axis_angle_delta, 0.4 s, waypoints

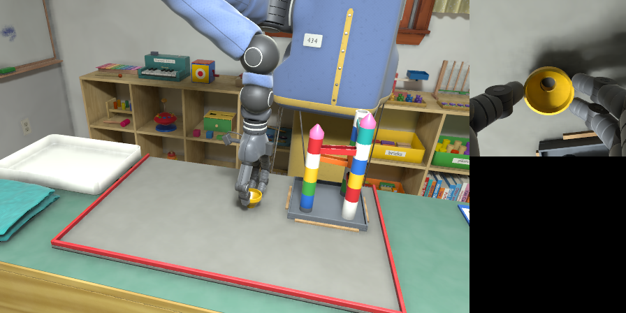R 629 -58 57, 0 0 -100, -100 -1 0, 51, tips 0 -38 177, 15 36 178, -15 35 178. Base. Camera 1354 229 548, -81 -38 -44, -44 90 3

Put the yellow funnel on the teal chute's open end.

position: 0.0 0.0 1.2; gripper: 3.3; thumb: 0.0 2.8 -0.9; index: 0.0 -2.1 -0.5; middle: 0.0 -2.1 -0.5
base: 0.0 0.1 0.0
